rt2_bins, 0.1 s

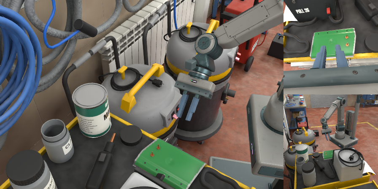R 445 229 1082, 21 71 -67, 93 -36 -9, 20. Camera 463 828 1760, 13 -69 -71, -98 -19 0

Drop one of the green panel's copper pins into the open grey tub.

0 135 130 118 120 128 116 210
